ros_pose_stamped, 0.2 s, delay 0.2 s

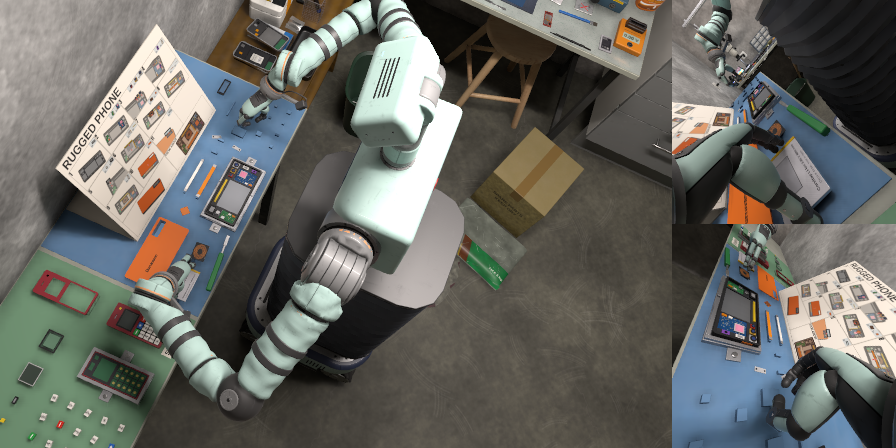R 376 -163 863, 0 0 -100, 64 77 -1, 5, tips 14 27 91, 15 52 92, 5 36 62. L 345 283 817, 0 -1 -100, -2 100 -1, 81, tips 13 11 103, 18 -89 104, 3 -88 105. Base. Camera 80 625 2297, -1 -40 -92, -91 -38 17
right_pose: {position: {x: 0.3758, y: -0.1633, z: 0.8627}, orientation: {x: -0.341, y: -0.940, z: 0.003, w: 0.001}}
right_gripper: {position: 0.0046}
right_thumb: {thumb_x: 0.0142, thumb_y: 0.0270, thumb_z: 0.0905}
right_index: {index_x: 0.0148, index_y: 0.0522, index_z: 0.0917}
right_middle: {middle_x: 0.0051, middle_y: 0.0362, middle_z: 0.0620}
left_pose: {position: {x: 0.3453, y: 0.2829, z: 0.8167}, orientation: {x: -0.010, y: 1.000, z: -0.003, w: 0.001}}
left_gripper: {position: 0.0806}
left_thumb: {thumb_x: 0.0130, thumb_y: 0.0105, thumb_z: 0.1033}
left_index: {index_x: 0.0177, index_y: -0.0887, index_z: 0.1043}
left_middle: {middle_x: 0.0030, middle_y: -0.0885, middle_z: 0.1054}
base: {forward: 0.0000, left: 0.0000, turn_left: 0.000}

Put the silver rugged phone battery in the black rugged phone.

right_pose: {position: {x: 0.3760, y: -0.1634, z: 0.8627}, orientation: {x: -0.341, y: -0.940, z: 0.003, w: 0.001}}
right_gripper: {position: 0.0044}
right_index: {index_x: 0.0148, index_y: 0.0521, index_z: 0.0916}
right_middle: {middle_x: 0.0048, middle_y: 0.0364, middle_z: 0.0614}
left_pose: {position: {x: 0.3454, y: 0.2830, z: 0.8168}, orientation: {x: -0.010, y: 1.000, z: -0.003, w: 0.001}}
left_gripper: {position: 0.0631}
left_thumb: {thumb_x: 0.0140, thumb_y: 0.0036, thumb_z: 0.1053}
left_index: {index_x: 0.0184, index_y: -0.0868, index_z: 0.1047}
left_middle: {middle_x: 0.0030, middle_y: -0.0799, middle_z: 0.1062}
